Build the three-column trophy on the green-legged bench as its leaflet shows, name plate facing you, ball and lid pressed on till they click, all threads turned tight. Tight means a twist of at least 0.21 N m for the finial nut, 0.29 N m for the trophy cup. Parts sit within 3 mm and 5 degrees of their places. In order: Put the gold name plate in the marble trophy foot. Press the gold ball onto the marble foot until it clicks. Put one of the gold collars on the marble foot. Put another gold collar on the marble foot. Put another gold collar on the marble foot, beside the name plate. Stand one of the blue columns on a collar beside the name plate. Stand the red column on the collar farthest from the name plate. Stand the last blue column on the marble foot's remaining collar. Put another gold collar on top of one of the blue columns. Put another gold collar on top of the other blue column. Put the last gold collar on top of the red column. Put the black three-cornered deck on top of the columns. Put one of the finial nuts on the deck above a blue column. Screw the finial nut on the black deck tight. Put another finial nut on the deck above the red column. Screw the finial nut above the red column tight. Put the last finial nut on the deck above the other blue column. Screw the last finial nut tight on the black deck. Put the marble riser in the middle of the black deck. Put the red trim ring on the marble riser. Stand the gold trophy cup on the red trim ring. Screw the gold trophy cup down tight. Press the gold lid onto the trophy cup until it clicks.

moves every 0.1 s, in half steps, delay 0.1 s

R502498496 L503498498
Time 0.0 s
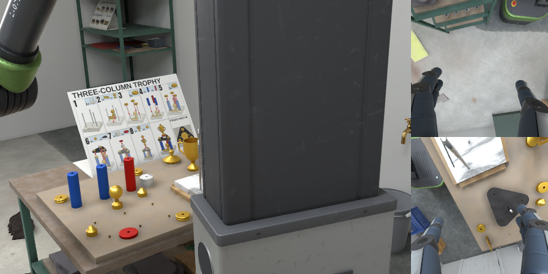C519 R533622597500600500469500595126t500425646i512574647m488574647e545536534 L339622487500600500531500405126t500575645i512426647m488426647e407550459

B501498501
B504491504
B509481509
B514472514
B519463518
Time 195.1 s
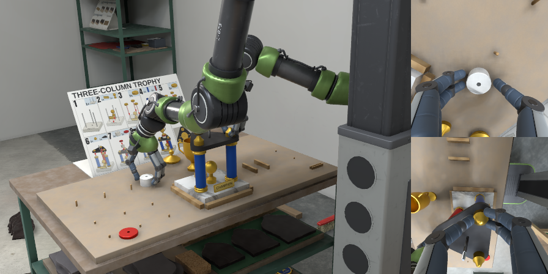C519 R510614585500600500564500423015t500483644i512515645m488516646e603582553 L447654598500600500410500543049t500533645i512467647m488467647e503577516

R503498498501544502500t500527486m500478490
R503498498503532500500
R502498499500500500500
hold
hold
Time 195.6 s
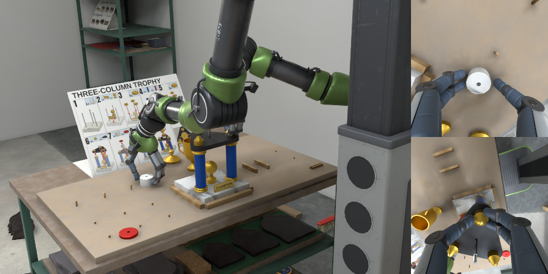C519 R511614585500600500540500409015t500483644i512515645m488516646e600582553 L447654598500600500410500543049t500533645i512467647m488467647e503577516

hold
hold
Rt500525488i500481492 Li500501500m500501500
Rt500513495i500491497m500489496 Lt500495500i500505500m500505500
Rt500499500i500500501m500500501
Rt500498500i500501500m500501500 Li500505500m500505500
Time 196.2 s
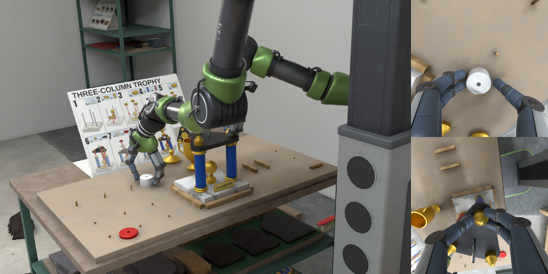C519 R511614585500600499545500411016t500483644i512516646m488517646e600582553 L447654598500600500410500543045t500531645i512470647m488470647e503577516

Rt500498500i500503500m500502500 Lt500495500i500506500m500505500
Rt500497500i500503499m500503499 Li500506500m500505500
R502500499t500491501i500510500m500510500 Lt500496500i500506500m500502500
Rt500481501i500521500m500521500 Lt500498499i500502499m500503499
Rt500481501i500521500m500520500 Lt500493498i500506498m500506498
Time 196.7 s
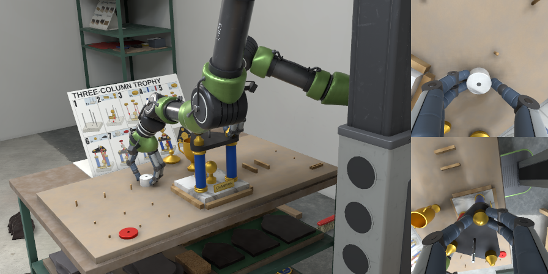C519 R511614585500600500545500411026t500478644i512521646m488522646e600582553 L447654598500600500410500543036t500527646i512475647m488474647e503577516

Ri500514500m500513500 Lt500489496i500509497m500509497
Lt500491498i500507498m500507498
hold
Rt500499500 Li500507498
R503486500t500499500 L503486498t500491498m500507498
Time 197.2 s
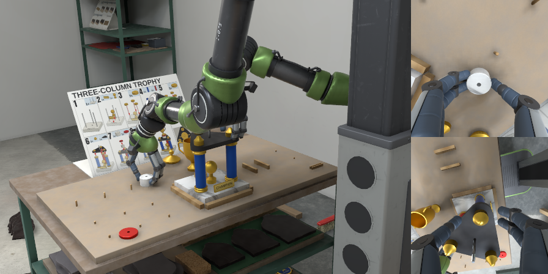C519 R511614585500600500545500411064t500459645i512540646m488540646e600582553 L447654598500600500410500543034t500526645i512476647m488475646e503577516

R504464502500502500500 L506466498
R510446520500508500500 L520438493
R516438543500518500500 L541410485
R522448575500528500500 L561390476t500490497i500508498m500508498
R528464603500536500500 L574376469t500489497i500509498m500509498
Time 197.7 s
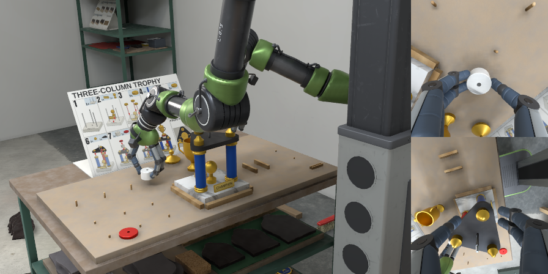C519 R511608587500600500542500409065t500458645i512541646m488540646e598582554 L449647597500600500410499543034t500526645i512476647m488475646e505578513

R530478624500542500500 L581370466t500487496i500510497m500510497
R528488635502546499500 L586368465
R529494639502546499500 L589370466
R528496642502548499500 L591372466
R529496639503546500500 L597378467
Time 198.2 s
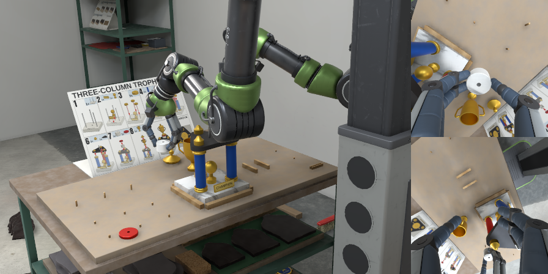C519 R517603610500600499516499401065t500458645i512541646m488540646e592581559 L464622591499600501410499543033t500525645i512476646m488475646e511581504

R528496635503546500500 L607384467
R525498617503540500500 L618398469
R522498595502532499500 L624414467
R515498566502522499500 L613446468
L588484471
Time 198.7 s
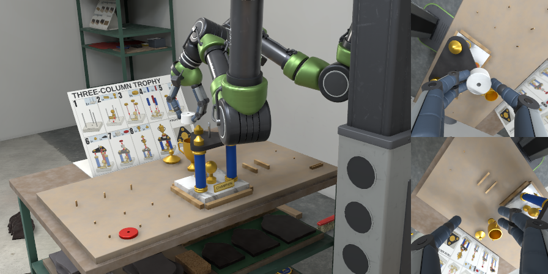C519 R522603635499600499487499401065t500458645i512541646m488540646e584578569 L484601585499600501410499543033t500525645i512476646m488475646e515582500

R505498514 L556508479
hold
hold
hold
hold
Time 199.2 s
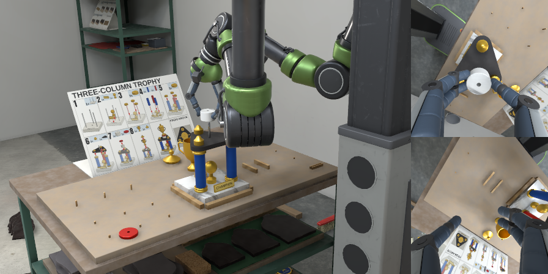C519 R523603640500600500482500402065t500458645i512541646m488540646e583577572 L496600582499600500410499543033t500525645i512476646m488475646e517582496

hold
hold
L504504499499500498500
L506512501
L506520501
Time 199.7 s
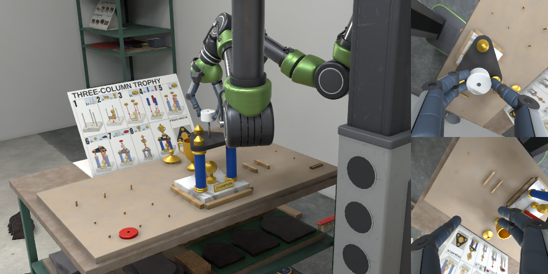C519 R523603640500600500482500402065t500458645i512541646m488540646e583577572 L496600582500600500410500543033t500525645i512476646m488475646e517582497

L503526500
L502542499
L502554499
L503558498
L503550498
